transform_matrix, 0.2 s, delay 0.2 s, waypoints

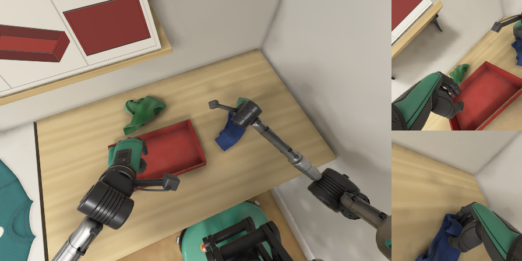R 538 -174 24, -6 2 -100, 74 -67 -5, 36, tips 15 21 124, 21 72 125, 3 72 125, -13 73 122, -28 75 109. L 467 192 178, 7 -2 -100, -97 21 -8, 18, tips 15 -30 124, 21 -63 125, 4 -63 125, -13 -64 122, -28 -66 109. Base. Camera 300 103 676, 35 -14 -93, -38 -93 0
right matrix: 0.666 0.744 -0.057 0.538 0.746 -0.666 0.016 -0.174 -0.026 -0.053 -0.998 0.024; gripper: 0.036; thumb: 0.015 0.021 0.124; index: 0.021 0.072 0.125; middle: 0.003 0.072 0.125; ring: -0.013 0.073 0.122; little: -0.028 0.075 0.109
left matrix: -0.211 -0.975 0.074 0.467 -0.977 0.211 -0.017 0.192 0.001 -0.076 -0.997 0.178; gripper: 0.018; thumb: 0.015 -0.030 0.124; index: 0.021 -0.063 0.125; middle: 0.004 -0.063 0.125; ring: -0.013 -0.064 0.122; little: -0.028 -0.066 0.109
base: 0.000 0.000 0.000

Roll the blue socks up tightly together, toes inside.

right matrix: 0.666 0.744 -0.059 0.540 0.746 -0.665 0.024 -0.176 -0.021 -0.060 -0.998 0.022; gripper: 0.024; thumb: 0.015 0.026 0.124; index: 0.021 0.064 0.125; middle: 0.004 0.066 0.126; ring: -0.013 0.068 0.122; little: -0.028 0.070 0.109
left matrix: -0.212 -0.974 0.085 0.466 -0.977 0.211 -0.016 0.192 -0.003 -0.086 -0.996 0.178; thumb: 0.016 -0.030 0.124; middle: 0.005 -0.064 0.125; ring: -0.013 -0.063 0.121; little: -0.028 -0.066 0.110
base: 0.000 -0.001 0.000
